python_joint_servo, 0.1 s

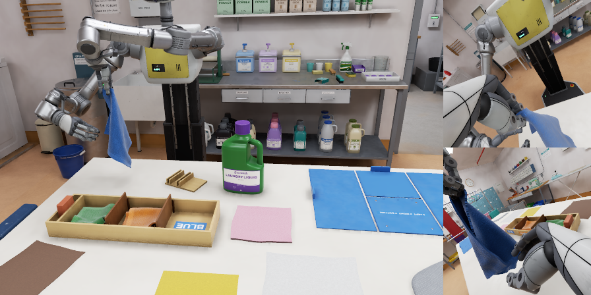R joints 17 39 -3 104 99 -73 19, 567 -215 213, -38 80 -47, 90 43 0, 32, tips 15 27 134, 25 75 135, 6 75 135, -11 75 131. L joints 98 12 -61 57 126 -107 -91, 579 -123 392, 0 0 -100, 97 25 0, 0, tips 17 -41 135, 26 -54 136, 7 -54 136, -11 -51 132. Torso joints 892. Base. Camera 1940 532 746, -91 -14 -40, -13 99 -4
right.servo_j([0.301, 0.683, -0.050, 1.816, 1.723, -1.275, 0.331])
right.gripper.move(0.032)
right.move_thumb(0.015, 0.027, 0.134)
right.move_index(0.025, 0.075, 0.135)
right.move_middle(0.006, 0.075, 0.135)
right.move_ring(-0.011, 0.075, 0.131)
left.servo_j([1.702, 0.207, -1.057, 0.990, 2.206, -1.867, -1.590])
left.gripper.move(0.000)
left.move_thumb(0.017, -0.041, 0.135)
left.move_index(0.026, -0.054, 0.136)
left.move_middle(0.007, -0.054, 0.136)
left.move_ring(-0.011, -0.051, 0.132)
torso.move(0.892)
base.move(0.000, 0.000, 0.000)

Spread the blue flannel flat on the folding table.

right.servo_j([0.299, 0.679, -0.055, 1.825, 1.715, -1.269, 0.338])
right.move_ring(-0.011, 0.076, 0.131)
left.move_thumb(0.020, -0.067, 0.125)
left.move_index(0.022, -0.040, 0.130)
left.move_middle(0.006, -0.045, 0.132)
